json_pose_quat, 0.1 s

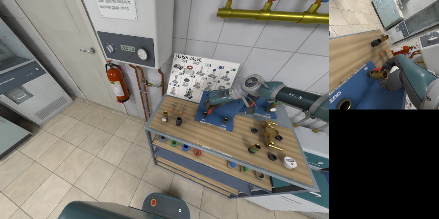R 596 -154 987, 31 2 -95, -10 99 -1, 21, tips 15 29 124, 24 66 125, 6 65 125, -10 43 56, -22 42 51. Base. Camera 132 14 1446, 64 14 -75, 21 -98 0
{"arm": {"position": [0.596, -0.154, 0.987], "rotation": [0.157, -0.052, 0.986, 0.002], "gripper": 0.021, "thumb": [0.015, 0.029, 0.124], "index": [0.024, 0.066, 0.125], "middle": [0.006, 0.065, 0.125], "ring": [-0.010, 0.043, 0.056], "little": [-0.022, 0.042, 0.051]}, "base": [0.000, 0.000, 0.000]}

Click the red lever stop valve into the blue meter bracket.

{"arm": {"position": [0.598, -0.149, 0.983], "rotation": [0.160, -0.052, 0.986, 0.003], "gripper": 0.006, "thumb": [0.017, 0.053, 0.115], "index": [0.022, 0.052, 0.121], "middle": [0.006, 0.053, 0.120], "ring": [-0.011, 0.044, 0.055], "little": [-0.021, 0.042, 0.050]}}
